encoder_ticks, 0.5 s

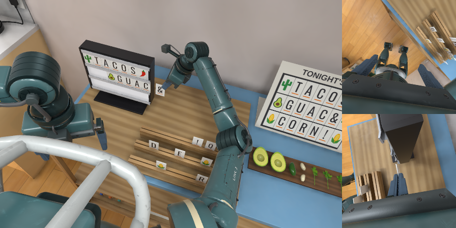R joints 71 40 -42 66 79 -95 -40, 609 -291 197, 23 39 -89, 85 -52 0, 1. L joints 131 15 -83 101 -48 98 -89, 288 -8 380, 0 0 -100, 0 -100 0, 110. Torso joints 419. Base. Camera 15 -125 832, 57 -19 -80, -24 -97 7
2854,2502,1574,2802,2943,969,1588,1,3535,2216,1099,3192,1504,3158,1038,110,419,0,0,2048

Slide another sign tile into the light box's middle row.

2886,2448,1536,2753,2932,993,1600,0,3535,2216,1099,3192,1504,3158,1037,110,419,0,0,2048
